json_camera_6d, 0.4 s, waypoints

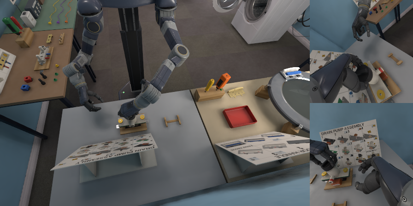R -319 9 809, 70 46 55, -18 85 -49, 35, tips 14 22 124, 24 71 125, 6 72 125, -10 40 66, -21 39 59. L -139 61 782, -4 50 86, 99 -8 9, 50, tips 14 -15 124, 23 -80 126, 6 -80 125, -10 -42 56, -22 -42 51. Base. Camera 863, 3 -50 -86
{"right": {"position": [-0.319, 0.009, 0.809], "rotation": [0.694, -0.247, -0.676, -0.178, 0.851, -0.494], "gripper": 0.035, "thumb": [0.014, 0.022, 0.124], "index": [0.024, 0.071, 0.125], "middle": [0.006, 0.072, 0.125], "ring": [-0.010, 0.040, 0.066], "little": [-0.021, 0.039, 0.059]}, "left": {"position": [-0.139, 0.061, 0.782], "rotation": [-0.115, -0.860, 0.498, 0.993, -0.080, 0.090], "gripper": 0.050, "thumb": [0.014, -0.015, 0.124], "index": [0.023, -0.080, 0.126], "middle": [0.006, -0.080, 0.125], "ring": [-0.010, -0.042, 0.056], "little": [-0.022, -0.042, 0.051]}, "base": [0.000, 0.000, 0.000]}

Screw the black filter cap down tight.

{"right": {"position": [-0.319, 0.009, 0.809], "rotation": [0.695, -0.247, -0.675, -0.178, 0.851, -0.495], "gripper": 0.035, "thumb": [0.014, 0.022, 0.124], "index": [0.024, 0.072, 0.126], "middle": [0.006, 0.073, 0.125], "ring": [-0.010, 0.041, 0.066], "little": [-0.021, 0.039, 0.059]}, "left": {"position": [-0.138, 0.060, 0.782], "rotation": [-0.115, -0.860, 0.497, 0.993, -0.082, 0.089], "gripper": 0.054, "thumb": [0.014, -0.012, 0.124], "index": [0.023, -0.084, 0.125], "middle": [0.006, -0.082, 0.125], "ring": [-0.010, -0.042, 0.056], "little": [-0.021, -0.041, 0.051]}, "base": [0.000, 0.000, 0.000]}
